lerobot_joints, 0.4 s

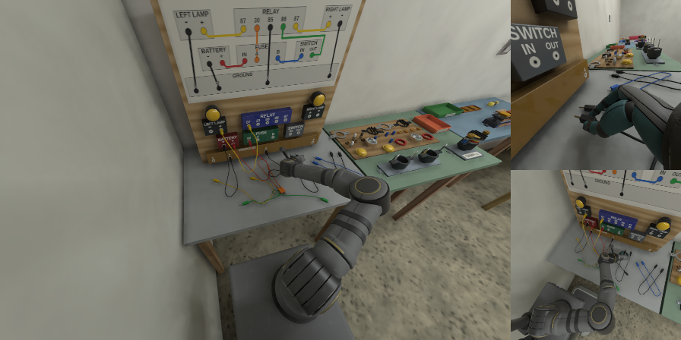R joints 67 74 66 103 35 -65 -10, 599 -223 32, 77 -1 -64, -2 -100 0, 3, tips 13 26 105, 14 47 105, 5 37 56. Torso joints 518. Base. Head -15 48. Camera 16 138 669, 65 -17 -74, -26 -97 0
{"j1.pos": 67.3, "j2.pos": 74.5, "j3.pos": 65.6, "j4.pos": 102.7, "j5.pos": 34.6, "j6.pos": -64.5, "j7.pos": -9.7, "grip.pos": 4, "thumb_x.pos": 12.9, "thumb_y.pos": 26.1, "thumb_z.pos": 104.6, "index_x.pos": 13.5, "index_y.pos": 46.7, "index_z.pos": 105.3, "middle_x.pos": 5.1, "middle_y.pos": 36.7, "middle_z.pos": 56.3, "t1.pos": 518.2, "forward.pos": 0.0, "left.pos": 0.0, "turn_left.pos": 0.0, "pan.pos": -14.9, "tilt.pos": 48.1}

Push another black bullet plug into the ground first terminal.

{"j1.pos": 78.9, "j2.pos": 60.8, "j3.pos": 78.2, "j4.pos": 119.2, "j5.pos": 53.2, "j6.pos": -69.6, "j7.pos": -19.1, "grip.pos": 0, "thumb_x.pos": 13.9, "thumb_y.pos": 34.1, "thumb_z.pos": 102.6, "index_x.pos": 14.5, "index_y.pos": 39.7, "index_z.pos": 103.3, "middle_x.pos": 5.1, "middle_y.pos": 36.7, "middle_z.pos": 55.7, "t1.pos": 518.4, "forward.pos": 0.0, "left.pos": -0.1, "turn_left.pos": 0.0, "pan.pos": -14.8, "tilt.pos": 48.0}
